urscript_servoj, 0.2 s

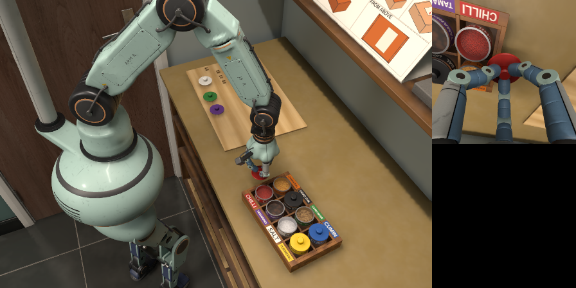R joints 60 35 116 8 27 -114, 219 -382 101, 0 1 -100, 68 73 1, 12, tips 0 -14 146, 13 7 146, -11 7 146. Torso joints 322. Base. Camera -448 -759 1090, 51 42 -75, 60 -80 -4
servoj([1.0408, 0.6138, 2.0318, 0.1394, 0.4693, -1.9869])
rq_move(234)
set_thumb([0.000, -0.014, 0.146])
set_index([0.013, 0.007, 0.146])
set_middle([-0.011, 0.007, 0.146])
set_torso([0.322])
set_base([0.000, 0.000, 0.0000])

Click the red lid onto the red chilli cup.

servoj([1.1232, 0.6348, 1.9863, 0.1189, 0.4997, -2.0413])
rq_move(255)
set_thumb([0.000, 0.004, 0.136])
set_index([-0.009, -0.007, 0.130])
set_middle([0.011, -0.005, 0.131])
